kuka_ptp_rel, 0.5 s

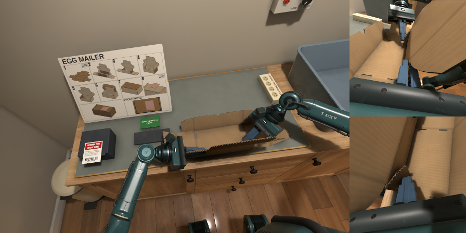R joints 61 39 -75 87 -71 72 -76, 434 -81 50, -28 61 -74, 91 42 -1, 0. L joints 12 38 -23 100 111 -68 102, 402 103 70, 2 -96 -26, -100 -2 0, 3. Torso joints 361. Base. Camera 163 174 718, 53 2 -85, -10 -99 -8

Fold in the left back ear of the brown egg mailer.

R: PTP_REL {A1 0.22, A2 -0.35, A3 -0.23, A4 -0.08, A5 0.02, A6 -0.17, A7 0.28}
L: PTP_REL {A1 0.04, A2 -0.03, A3 -0.02, A4 -0.06, A5 -0.02, A6 -0.02, A7 0.01}
L: GRIP(3.3)
